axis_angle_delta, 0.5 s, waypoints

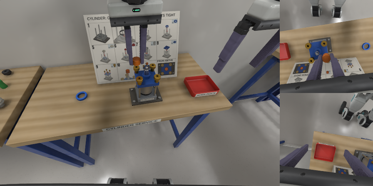R 455 -313 196, 0 0 -100, -21 98 0, 128. L 489 16 191, 1 0 -100, -19 98 0, 27. Base. Head 0 50. Camera 147 0 423, 64 1 -77, 1 -100 0

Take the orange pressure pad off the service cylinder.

right position: 0.0 0.0 0.0
left position: 0.7 10.9 -11.8; rotation: 0.08 1.00 0.03 0.3; gripper: 0.0
base: 0.0 0.0 0.0
